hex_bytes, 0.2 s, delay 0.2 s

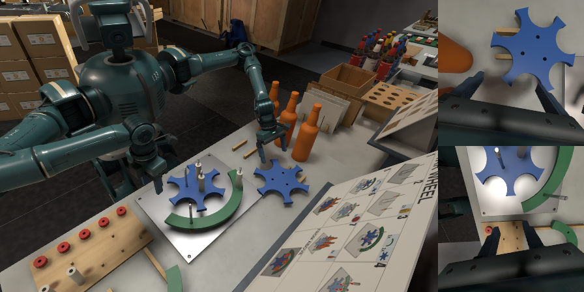R -181 549 448, 0 100 0, 81 0 -58, 48. L 257 661 720, 29 91 -30, -82 7 -56, 110. Base. Camera 724, 2 65 76, 100 -3 0

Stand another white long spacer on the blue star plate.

5B27B885F7F37F277E909800800800800800800000800800800
